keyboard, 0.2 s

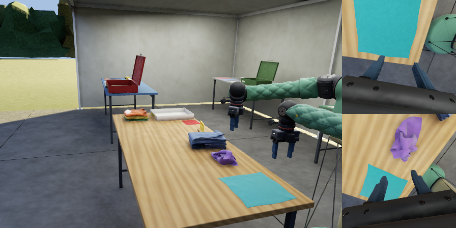R 360 409 1313, 0 100 0, 55 0 83, 56. L 514 452 1039, 0 100 0, 98 0 22, 68. Base. Camera 644, 1 25 97, 100 -3 0

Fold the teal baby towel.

R> d9 f22 s31 e7 L> a8 f14 s15 q1 x4
